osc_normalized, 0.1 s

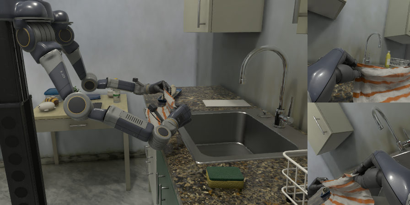R 611 -174 1012, 7 99 -11, 89 -1 45, 0, tips 16 42 124, 22 51 126, 8 49 126, -13 47 122, -28 49 109. L 621 143 1000, 29 -89 -34, -76 1 -65, 0, tips 12 -48 124, 22 -51 126, 2 -53 128, -12 -47 122, -28 -49 109. Base. Camera 380 -1194 1334, 12 95 -27, 99 -13 -1

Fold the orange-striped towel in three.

[-0.032, -0.011, 0.000, -0.016, -0.027, 0.000, 0.99, 0.000, 0.000, 0.000, 0.000, 0.000, 0.000, 0.000, 0.000, 0.000, 0.000, 0.000, 0.000, 0.000, 0.000, 0.000, -0.031, 0.008, 0.008, -0.004, -0.056, -0.014, 1.00, 0.000, 0.000, 0.000, 0.000, 0.000, 0.000, 0.000, 0.000, 0.000, 0.000, 0.000, 0.000, 0.000, 0.000, 0.000, 0.000, 0.000, 0.000]
